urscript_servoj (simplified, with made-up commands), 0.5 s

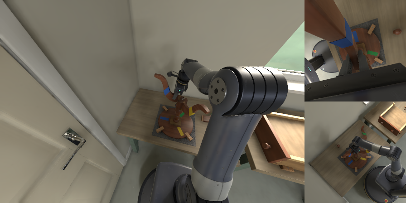R joints -14 31 75 10 72 -79, 523 156 306, 0 17 -98, 100 0 0, 18. Torso joints 461. Base. Camera 17 175 785, 65 17 -74, 26 -97 0
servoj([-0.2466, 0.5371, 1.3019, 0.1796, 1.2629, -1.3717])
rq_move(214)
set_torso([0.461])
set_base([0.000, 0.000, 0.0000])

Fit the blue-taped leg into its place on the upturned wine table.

servoj([-0.2457, 0.5487, 1.3230, 0.1825, 1.2269, -1.3818])
rq_move(252)
